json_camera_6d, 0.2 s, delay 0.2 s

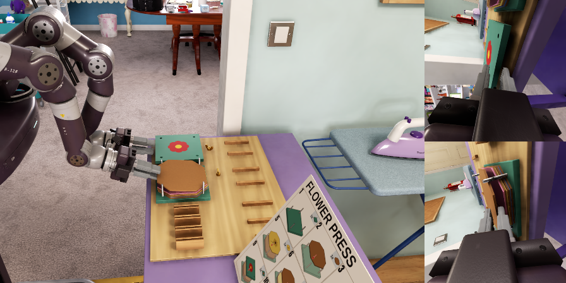R -172 93 1099, 91 28 32, -40 79 46, 13. L -213 20 1263, 96 14 24, -25 83 50, 24. Base. Camera 739, 4 -84 -54
{"right": {"position": [-0.172, 0.093, 1.099], "rotation": [0.126, 0.541, -0.832, -0.401, 0.795, 0.456], "gripper": 0.013}, "left": {"position": [-0.213, 0.020, 1.263], "rotation": [0.130, 0.542, -0.830, -0.249, 0.828, 0.502], "gripper": 0.024}, "base": [0.000, 0.000, 0.000]}

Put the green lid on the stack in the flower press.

{"right": {"position": [-0.185, 0.098, 1.101], "rotation": [0.127, 0.541, -0.831, -0.402, 0.794, 0.455], "gripper": 0.013}, "left": {"position": [-0.199, 0.020, 1.265], "rotation": [0.130, 0.542, -0.830, -0.251, 0.828, 0.501], "gripper": 0.000}, "base": [0.000, 0.000, 0.000]}
